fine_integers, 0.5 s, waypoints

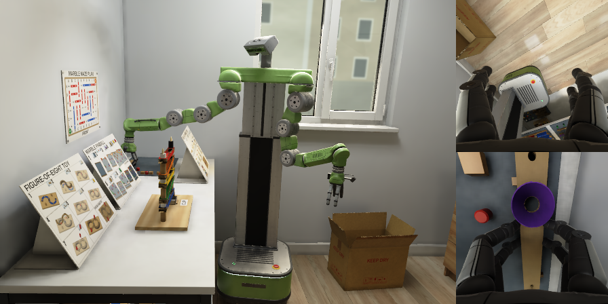R 16 -823 785, 6 -8 -100, 13 -99 8, 34, tips 18 -25 146, 18 25 146, -18 24 146, -18 -26 146. L 245 397 740, 0 0 -100, 91 -41 0, 126, tips 18 74 147, 18 -74 147, -18 -74 147, -18 74 147. Base. Camera 1960 -26 1350, -97 -9 -22, -10 99 4
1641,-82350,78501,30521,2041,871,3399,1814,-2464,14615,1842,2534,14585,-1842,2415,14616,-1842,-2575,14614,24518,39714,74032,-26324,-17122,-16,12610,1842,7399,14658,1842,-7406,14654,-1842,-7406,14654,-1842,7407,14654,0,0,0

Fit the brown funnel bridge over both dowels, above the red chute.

1693,-82203,82246,30519,2042,870,1899,1814,-1353,14315,1842,1035,14185,-1842,718,14116,-1842,-957,14115,24527,39720,74023,-26323,-17122,-11,12610,1842,7402,14656,1842,-7410,14652,-1842,-7410,14652,-1842,7410,14652,-1,-14,-2
